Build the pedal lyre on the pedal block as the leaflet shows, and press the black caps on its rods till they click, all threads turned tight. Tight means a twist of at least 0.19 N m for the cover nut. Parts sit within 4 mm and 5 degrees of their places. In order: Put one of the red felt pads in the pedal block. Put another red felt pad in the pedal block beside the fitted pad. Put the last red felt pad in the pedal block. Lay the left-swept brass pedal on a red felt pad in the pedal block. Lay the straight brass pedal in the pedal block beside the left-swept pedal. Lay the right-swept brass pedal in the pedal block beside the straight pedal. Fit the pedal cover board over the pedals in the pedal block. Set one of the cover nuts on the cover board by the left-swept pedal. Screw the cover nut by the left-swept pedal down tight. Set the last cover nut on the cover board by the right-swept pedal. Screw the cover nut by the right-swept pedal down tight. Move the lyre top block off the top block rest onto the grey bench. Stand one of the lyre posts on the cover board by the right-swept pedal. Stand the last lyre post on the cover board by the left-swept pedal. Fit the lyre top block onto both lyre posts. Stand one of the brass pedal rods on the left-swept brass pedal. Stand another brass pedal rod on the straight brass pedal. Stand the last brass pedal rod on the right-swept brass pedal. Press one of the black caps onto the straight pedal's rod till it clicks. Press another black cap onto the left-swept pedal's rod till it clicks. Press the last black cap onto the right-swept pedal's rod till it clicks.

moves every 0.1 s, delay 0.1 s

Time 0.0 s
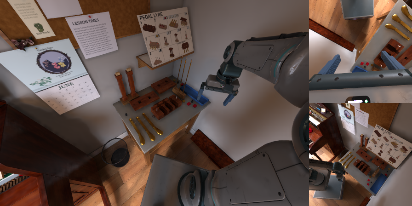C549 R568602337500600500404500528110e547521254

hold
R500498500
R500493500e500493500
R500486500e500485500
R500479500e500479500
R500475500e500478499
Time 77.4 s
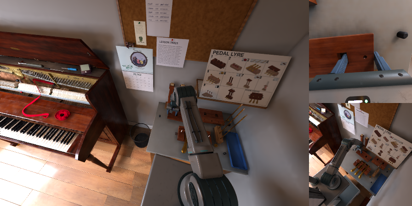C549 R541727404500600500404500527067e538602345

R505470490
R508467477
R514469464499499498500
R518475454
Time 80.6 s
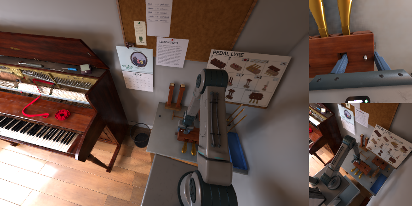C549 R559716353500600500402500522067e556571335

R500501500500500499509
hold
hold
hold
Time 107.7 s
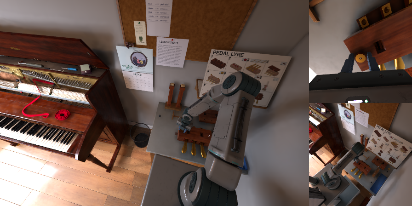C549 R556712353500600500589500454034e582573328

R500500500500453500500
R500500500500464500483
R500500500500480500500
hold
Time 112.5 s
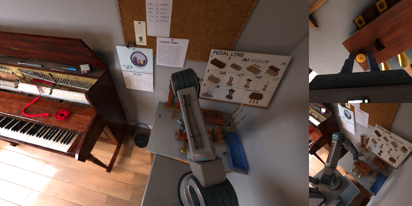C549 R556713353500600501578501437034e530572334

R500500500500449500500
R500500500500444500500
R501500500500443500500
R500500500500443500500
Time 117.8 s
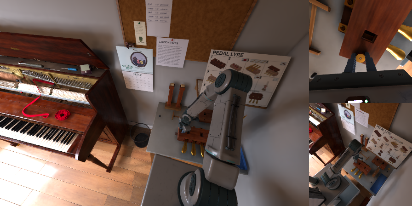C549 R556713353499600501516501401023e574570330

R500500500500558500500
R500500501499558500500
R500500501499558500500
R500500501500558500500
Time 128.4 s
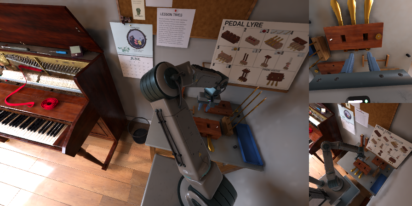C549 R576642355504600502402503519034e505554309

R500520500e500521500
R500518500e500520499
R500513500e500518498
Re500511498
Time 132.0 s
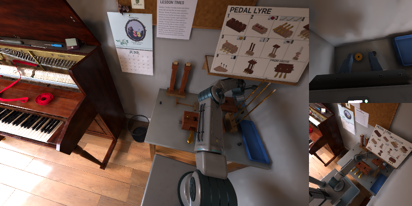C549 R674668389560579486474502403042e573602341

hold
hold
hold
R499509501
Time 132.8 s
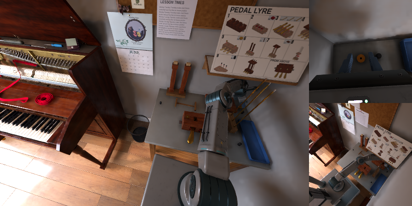C549 R676674390556582488478500402042e580606340

R499514501
R499507500
hold
R500500500
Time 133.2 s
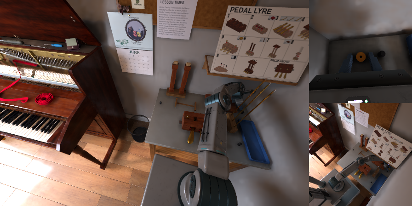C549 R676680390556582488478500402042e581610340

hold
R500500500500500500460
R500500500500500500460
R500500500500500500475
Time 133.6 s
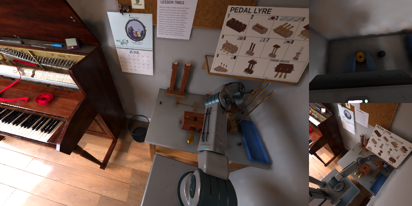C549 R676680390556582488478500402025e581610340

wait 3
R500490500
R499480500500500499500e492491502
R493471498500500495500
R484471496499501490500
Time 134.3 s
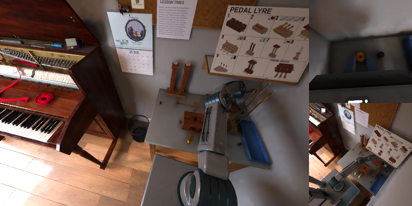C549 R676677391556582488479500402024e580608340

R474472493498502485500
R469477491497503483500
R477486493498502488500
hold
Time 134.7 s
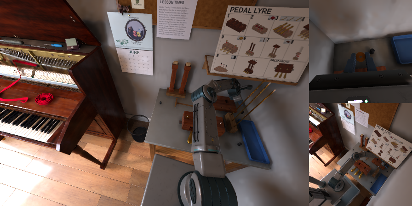C549 R667666388570570485477502403024e559602345

hold
hold
R479494493500501495500
R459488485500501490500
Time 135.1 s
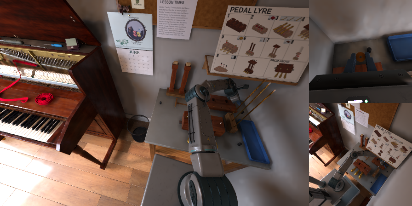C549 R664665387572567484476503403024e554603345

R445484481500500491500e427495496
R447487477500499496500
R449490472501498503500
R452491472501497507500
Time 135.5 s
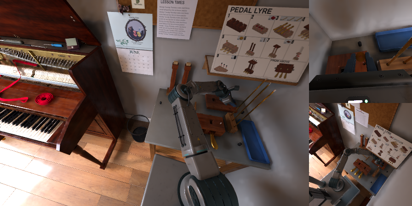C549 R646660380579560485477506403024e529599343

R470495481
R488499492500500503500
hold
hold
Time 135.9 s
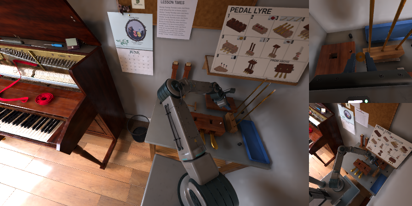C549 R633657372575565488479505402024e518588338

hold
hold
R483495486500497506500
R466491471501495512500e486449474
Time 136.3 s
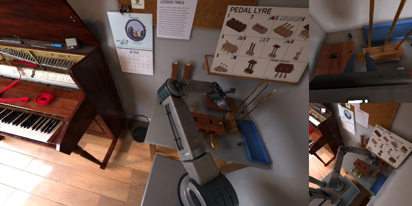C549 R633657372575565487479505402024e519588338

R460486459501494514500
R466485456500494513500
R475483454499494511500
R483482455499495509500
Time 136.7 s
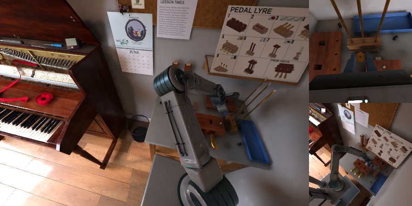C549 R618651355562578494487503401024e515565325

R492489471
R498496489499499502500
R500500499
hold
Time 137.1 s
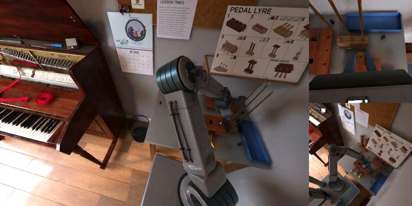C549 R615648345558582496491501400024e517551314

R500499498
R499500493499500500500
R499500487499499501500e499496496
R500500489e500497497
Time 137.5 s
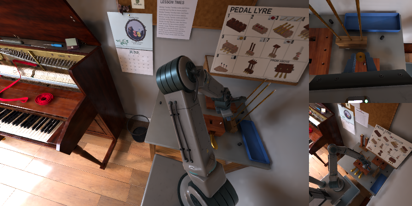C549 R615648343557582495491500400024e517550314

Re500498498
R500500499
hold
hold
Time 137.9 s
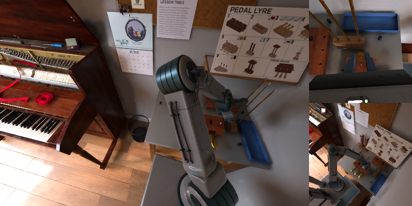C549 R615648341557582495492500400024e517549313

hold
Re500499503
hold
Re502495505
R500501500e503494506
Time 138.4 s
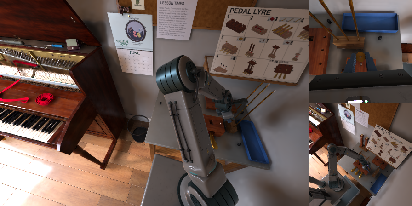C549 R615648341557582495492500400024e516550313

Re504492508
Re504492508
Re504491509
Re505490509
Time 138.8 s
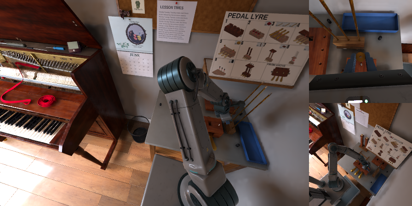C549 R615655341557582495492500400024e518552317

Re506490510
Re506489511
R500500500e506489512
Re507489512
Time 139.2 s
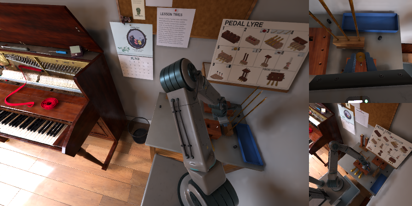C549 R615663341557582495492500400024e520556322

Re507489511
Re507490511
Re507490511
R500499500e507490511
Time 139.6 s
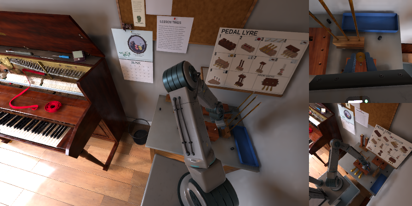C549 R615671341557582495492500400024e522561325

Re507490511
Re508491511
Re508491511
Re508492511
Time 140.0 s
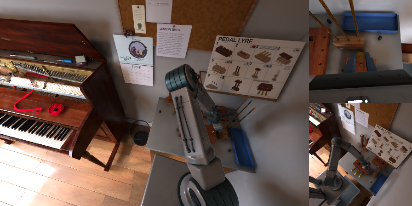C549 R615680341557582495492500400024e525566330

Re507492510
R500499500e507493509
Re506494508
Re505495507
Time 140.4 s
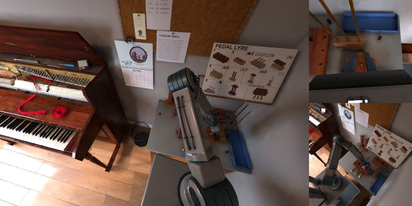C549 R615689341557582495492500400024e528572334

Re504496505
Re503496504
Re502497503
Re501497503
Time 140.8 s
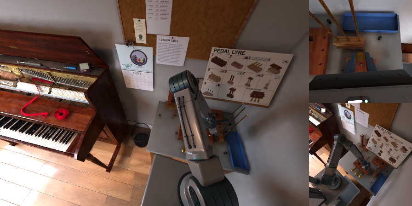C549 R615695341557582495491500400024e530576336

R500499500e502498502
Re501498501
hold
hold
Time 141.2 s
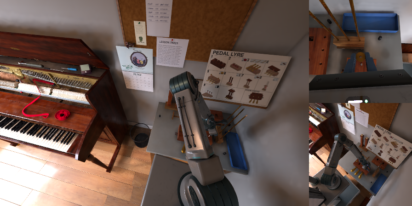C549 R615698341557582495492500400024e530578337

R500500500
R496504501500500499500
R492510502
R488514503
R488516503
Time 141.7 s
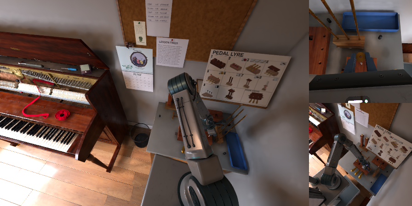C549 R613699342557582495491500400024e528581338

R492516502
R497515501
R500509500
hold
